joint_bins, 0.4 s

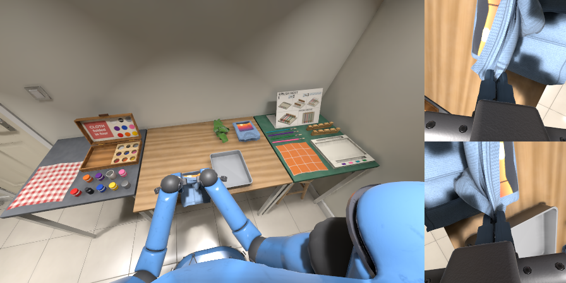R joints -28 2 110 -10 -86 -64, 499 -40 110, 47 5 -88, 88 -2 47, 6. L joints -20 -2 114 -6 -85 -70, 499 91 110, 47 -5 -88, -88 -3 -47, 6. Torso joints 720. Base. Camera 108 -14 845, 67 -12 -74, -18 -98 0

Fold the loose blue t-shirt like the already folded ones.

127 127 128 127 130 129 17 128 127 128 128 130 128 16 128 128 128 128
